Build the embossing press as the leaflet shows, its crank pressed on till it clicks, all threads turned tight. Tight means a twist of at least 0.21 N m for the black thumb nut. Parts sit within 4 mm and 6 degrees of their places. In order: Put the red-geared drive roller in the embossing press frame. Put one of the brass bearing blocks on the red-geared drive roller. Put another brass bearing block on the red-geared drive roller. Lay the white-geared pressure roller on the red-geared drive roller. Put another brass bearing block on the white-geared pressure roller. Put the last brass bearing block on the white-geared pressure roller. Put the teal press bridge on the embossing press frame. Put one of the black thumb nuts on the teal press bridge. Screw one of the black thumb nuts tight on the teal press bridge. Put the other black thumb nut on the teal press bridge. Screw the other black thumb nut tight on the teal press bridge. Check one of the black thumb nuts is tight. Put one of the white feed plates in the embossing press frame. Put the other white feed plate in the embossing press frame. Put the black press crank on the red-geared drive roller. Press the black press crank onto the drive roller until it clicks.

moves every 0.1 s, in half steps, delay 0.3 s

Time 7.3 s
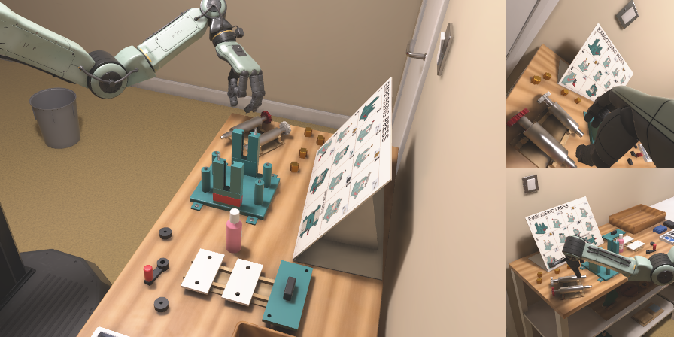C538 R501664533495596474572485432046t519524649i530589650m508588650r486548580e412640519

R501502503
R505506509
R510516524498504499500
R514526539496506500500
R517536542496504500500
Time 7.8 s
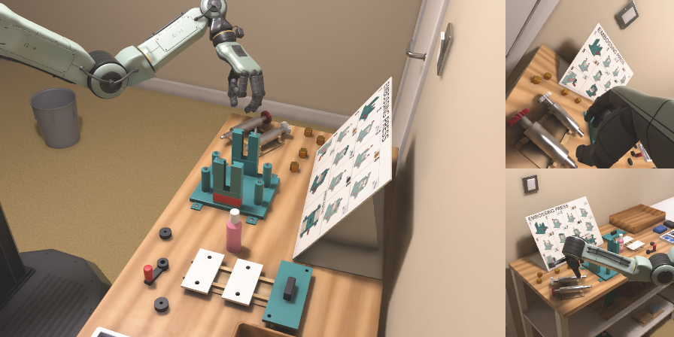C538 R501664533495596474572485432046t519524649i530589650m508588650r486548580e412640519

R515544537498504499500
R508542521499504497500
R503532508
R500520500
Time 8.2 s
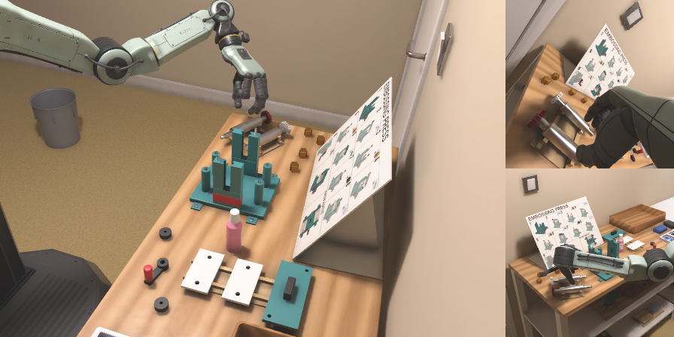C538 R504671541494595471569483430046t519524649i530589650m508588650r486548580e415633524

R500510500
hold
hold
hold
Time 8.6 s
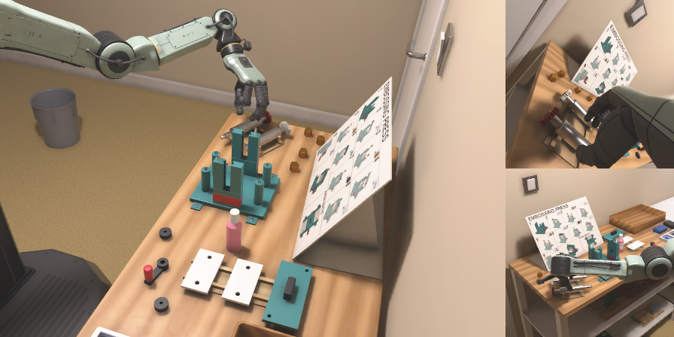C538 R505677543494595471568482429046t519524649i530589650m508588650r486548580e416630526

R501502498
R501506498
R499516497
R497526497
R497530497502500501500
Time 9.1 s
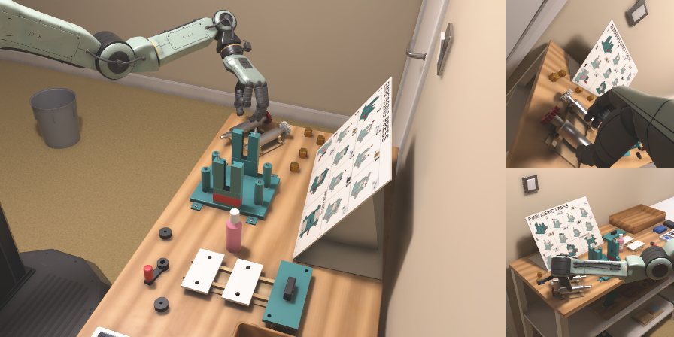C538 R505678543494596471568482429046t519524649i530589650m508588650r486548580e416630526

R500526496
R500522496
R499518497
R499510497
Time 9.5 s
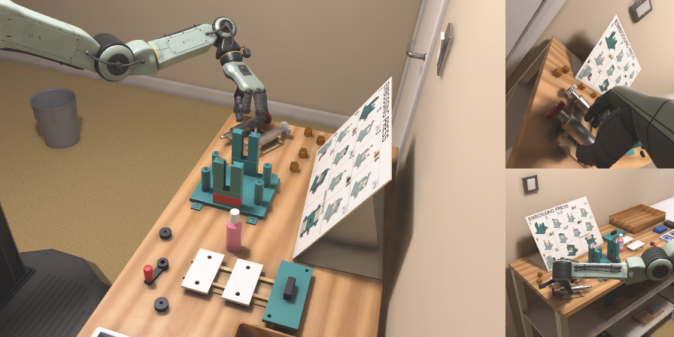C538 R505683542494596471568483429046t519524649i530589650m508588650r486548580e416631525

R500504500
R500502500
hold
hold
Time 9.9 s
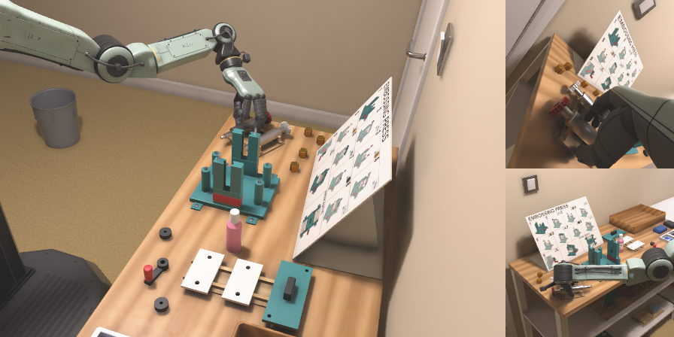C538 R504687541494596472568483429046t519524649i530589650m508588650r486548580e415632525

hold
Rt500504500i500497500m500497500
Rt500505500i500496500m500495500
Rt500505500i500496500
Rt500504500i500496500m500495500
Rt500504500i500496500m500495500
Ri500496500m500495500
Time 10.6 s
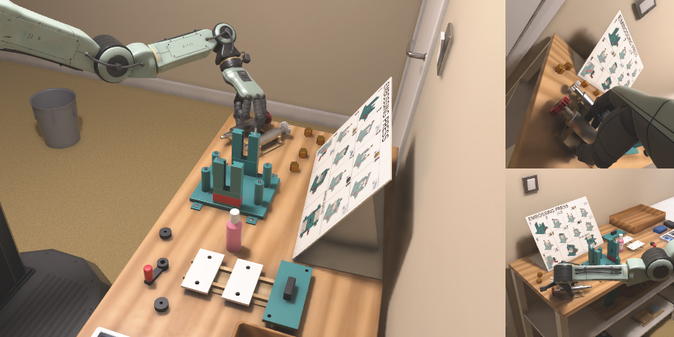C538 R505687542494596472568483429043t519525649i530587650m508587650r486548580e416632525

Rt500504500i500496500m500495500
Rt500504500i500496500m501500500
Rt500504500i500496500
Rt500499500i500496500
